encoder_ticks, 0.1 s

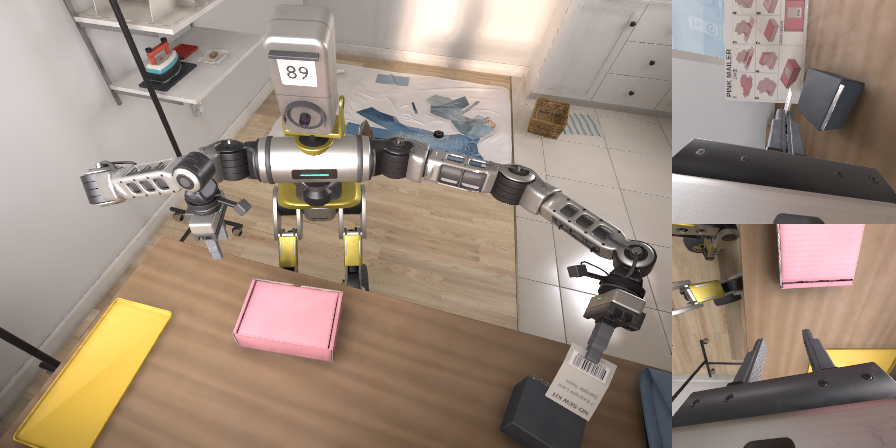R joints 108 61 -70 129 -64 109 -16, 302 -219 195, 8 0 -100, 100 0 8, 50. L joints 94 70 -85 45 -35 67 -161, 578 521 195, 74 -54 -41, -33 25 -91, 0. Torso joints 244. Base. Camera 803 41 850, -65 1 -76, 2 100 0
3274,2742,1247,3519,1315,3288,1866,50,3116,2840,1077,2561,1651,2806,217,0,244,0,0,2048

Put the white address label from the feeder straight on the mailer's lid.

3274,2742,1247,3519,1315,3288,1866,50,3115,2839,1077,2560,1652,2807,216,0,244,0,0,2048
